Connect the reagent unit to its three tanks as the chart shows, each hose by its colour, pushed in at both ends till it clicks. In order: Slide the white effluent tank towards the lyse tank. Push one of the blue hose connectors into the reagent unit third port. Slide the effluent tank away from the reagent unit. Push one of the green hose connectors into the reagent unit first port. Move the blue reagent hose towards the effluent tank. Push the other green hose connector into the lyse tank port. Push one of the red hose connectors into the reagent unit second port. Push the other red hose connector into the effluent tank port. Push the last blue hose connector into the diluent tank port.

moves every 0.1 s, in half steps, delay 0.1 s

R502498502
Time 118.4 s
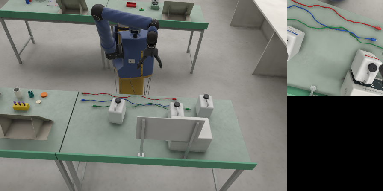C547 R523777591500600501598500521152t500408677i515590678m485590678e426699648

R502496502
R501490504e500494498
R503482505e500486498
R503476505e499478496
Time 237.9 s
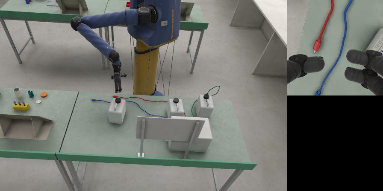C547 R451863610496599490520491403031t500473658i515526660m485526660e375739679

R447562530511518508500e503496486
R472556517513510509500e511498457
R489544506513506509500e513504444
R500520498507502505500e513498456
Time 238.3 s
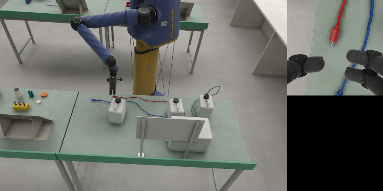C547 R443875614490599499511500401031t500473658i515526660m485526660e377738673

Re507506483
R501496504
R501496504500500500500
R503498505
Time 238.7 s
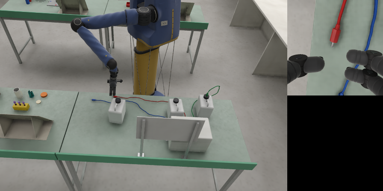C547 R443877614489599500511501401031t500473658i515526660m485526660e378739671

R514506503
R528520504500502500500
R540538506500506500500
R544554507500510500500
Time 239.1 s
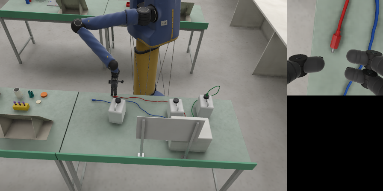C547 R448881615489599501509502400031t500473658i515526660m485526660e380739664

R532556504
R516548503500504498500e520494451
R505534505e512490470
R501524506
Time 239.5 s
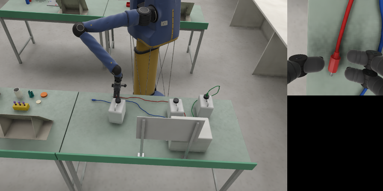C547 R452891615489599502505502400031t500473658i515526660m485526660e385739653

R502514502
R502508502
R502502502
hold
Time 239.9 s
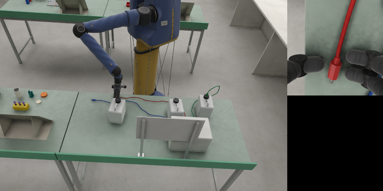C547 R452894615489599501505502400030t500473658i515525659m485526660e386738650

hold
Rt500505500i500496501m500495500
hold
Rm500495500
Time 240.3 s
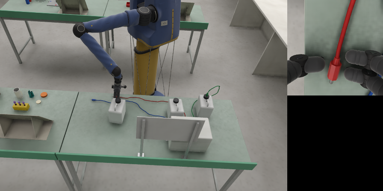C547 R452895615489599501505502400024t500476658i515522659m485523660e386738650

Rt500503500i500496501m500495500
Rm500495500
Rt500503500i500497501m500495500
Rt500503500i500496501m500495500
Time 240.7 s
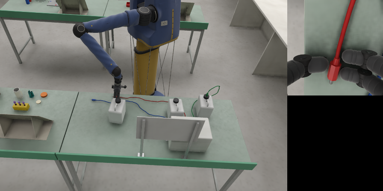C547 R452895615489599501505502400017t500479659i515519659m485518660e386738650

Rt500504500m500495500
Rt500499500i500496501m500499500
Ri500496501m500501500
Ri500496501
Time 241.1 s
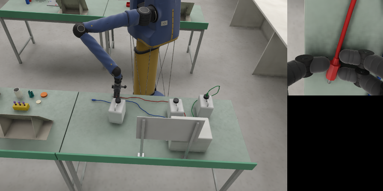C547 R452895615489599501505502400012t500480659i515515659m485515660e386738650

Ri500496501
Ri500496501
Ri500496501
Rt500506498i500498499m500497498
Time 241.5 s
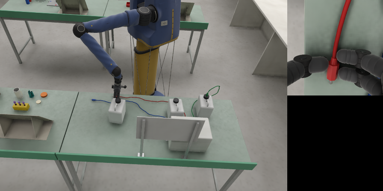C547 R452894615489599501505502400012t500479659i515511659m485516660e386738650

Rt500513494i500493496m500490495
Rt500520489i500488493m500485492
Rt500520488i500485492m500484492
hold
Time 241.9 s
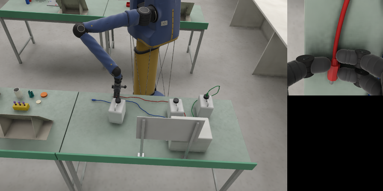C547 R452895615489599501505502400007t500483658i515510659m485514659e386738650

Rm500484492
hold
Rt500519488m500483491
hold
R502488502
R504466503
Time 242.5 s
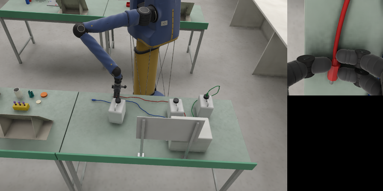C547 R452895615489599501505502400006t500483658i515510659m485514660e386738650

R516438499499500496500t500518489m500485492
R532416494496502491500t500515492i500488494m500487494
R552410486495504485500t500516491i500487493m500486493
R572414478492504478500t500517489i500485491m500484492
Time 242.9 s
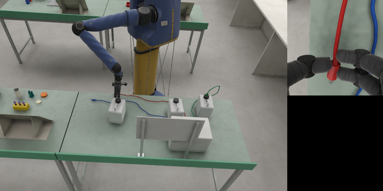C547 R455884614493600500505500400005t500484658i515510660m485513660e383737657

R587426471491506472500t500519488i500483490m500483491
R596436468490506467500e487508536
R601444465491506465500e490516529
R605448466489506463500t500520487m500482490e491514525
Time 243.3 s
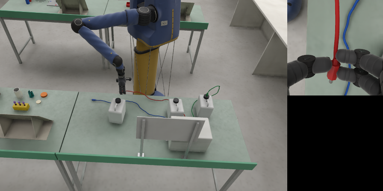C547 R472868609510599494501494400005t500484658i515510660m485513660e380737664

R605450466489506463500e495512517
R604450468489506463500e497516514
R607450466491506462500e499516506
R607454466491506462500e500516500
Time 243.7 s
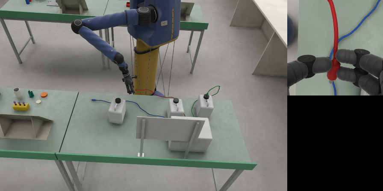C547 R497857600536592486493487401005t500484658i515510660m485513660e380740665

R605456464489504461500e503516495
R605456464489504461500e504520491
R605456464491506462500
R605456466492506460500
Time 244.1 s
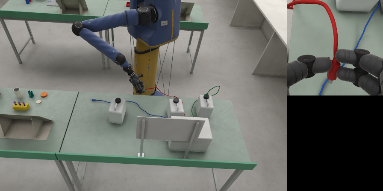C547 R517849594555581480487485402005t500484658i515510660m485513660e381743662

R607456466492504460500
R605458466492504460500e522506451
R607458466491504462500e531508439
R607458464492504460500
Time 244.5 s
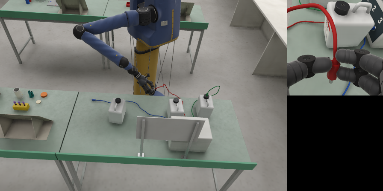C547 R539841586573563475480485403005t500484658i515510660m485513660e385744652

R607460464494504460500
R607464466494504460500
R606468468494502460500
R602476469493502462500
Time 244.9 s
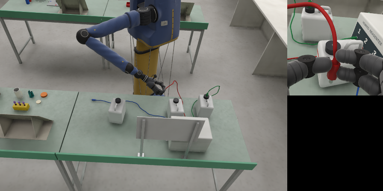C547 R561832578587541471474488404005t500484658i515510660m485513660e397743633

R596486470493502464500
R582510476494502470500e616516387
R565530482495502475500
R538540491e575538441
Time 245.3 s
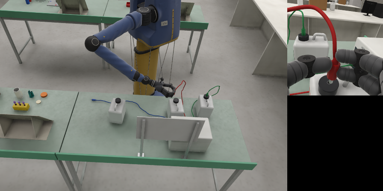C547 R583831571594517470471492405005t500484658i515510660m485513660e424744605

R516538501498502491500e540542473
R503520505e516528491
Rt500517490i500486492m500485492
Rt500515491i500488493m500487493
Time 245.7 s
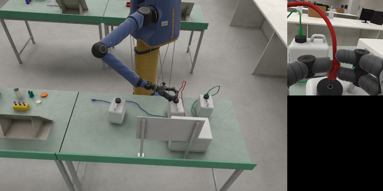C547 R586837570594511469470493405005t500484658i515510660m485513660e429749601

R502498502
hold
hold
R500498502
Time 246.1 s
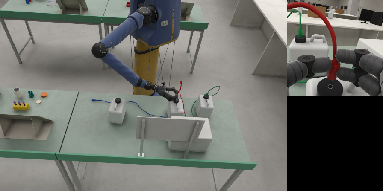C547 R586837570594511469469493405005t500484659i515510660m485513660e429749601

hold
hold
hold
R503502505495500503500
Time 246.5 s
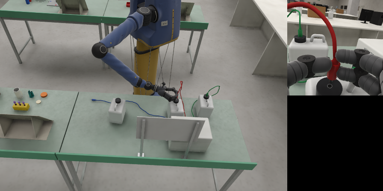C547 R586838570594511469469493405005t500484659i515510660m485513660e429749601

R505506507493500505500e500510502
R503506507
R499504504498500502500e495514507
Re495512507
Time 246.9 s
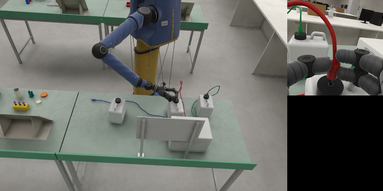C547 R586839570594512468470489405005t500484659i515510660m485513660e429751602

hold
hold
hold
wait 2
R501496504
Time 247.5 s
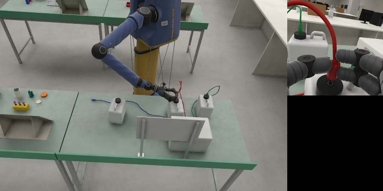C547 R586839570594512468470489405005t500484659i515510660m485513660e428752602

hold
R501496504
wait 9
R502498502
R502502502e495506503
R502504502e499514504
R501506504e497516505
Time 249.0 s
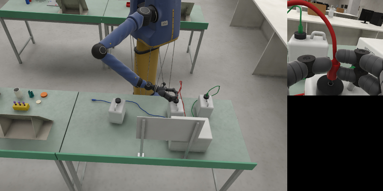C547 R587840570594512468470488405005t500484659i515510660m485513660e428752602

R501506504e497516505
R499510504e499516504
R502514502t500517490i500486492m500485492e500514502
R502516502t500518489i500484491m500484491e502518502
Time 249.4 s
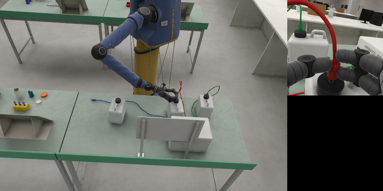C547 R586841570594512468470488405005t500484659i515510660m485513660e427755603

R502516502t500520487i500483490m500482490e504512499
R499520504
R500522502
R500518502
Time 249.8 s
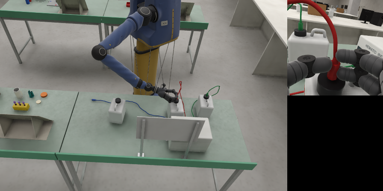C547 R587843570594512468470488405005t500484658i515510660m485513660e428757603

hold
R502512502
R502506502
R502502502
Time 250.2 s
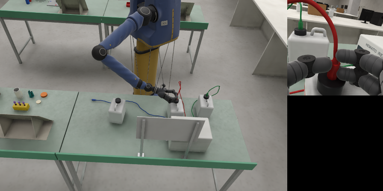C547 R586844570594512469470488405005t500484658i515510660m485513660e428757603

hold
hold
R501500504t500518489i500486491m500485491
R502498502t500507496i500497496m500496496
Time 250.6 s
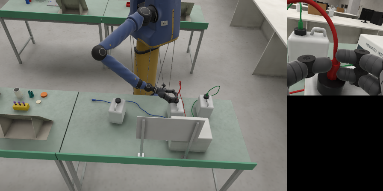C547 R586844570594512468470488405005t500484659i515510660m485513660e428757603

Rt500494499i500511499m500508499
R502496502t500489501i500515500m500512500
Rt500488501i500515500m500513500
R497492505t500492501i500508501m500507501
R484490511t500498500
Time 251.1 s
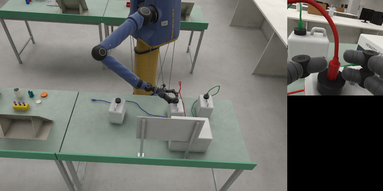C547 R587844570594512468470489405029t500473659i515525660m485525660e427757604

R464486515
R436480524i500499500
R414476532500500502500
R395480534500500510500
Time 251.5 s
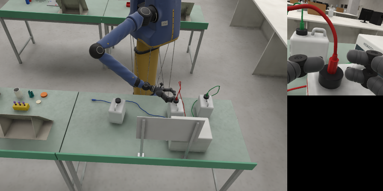C547 R577841573594513468469488406031t500472659i515526660m485526660e416752612

R387484533501500516500
R384488528502498521500
R383492524503498525500
R384496522504498529500
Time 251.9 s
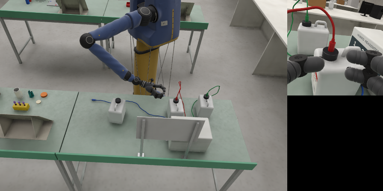C547 R556838579592522468470486406031t500472659i515526660m485526660e401744628

R384498522504498531500
R384500520504496531500
R384500522506496532500
R384500520506496532500
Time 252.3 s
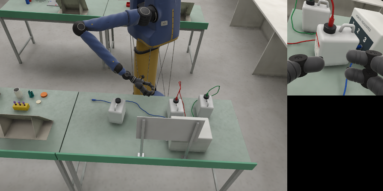C547 R529839583585543470475482405031t500472659i515526660m485526660e383729657

R384500520506496534500
R384500520506496534500
R384500518506496534500
R384502518506496532500
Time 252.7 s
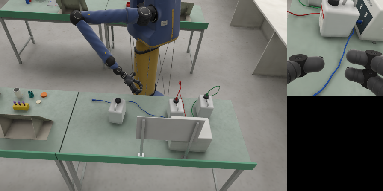C547 R507840586575560472481480404031t500472659i515526660m485526660e379721671

R384502518506496532500e494454550
R384502518507496534500e498456540
R387502516507496534500
R387502516508496532500
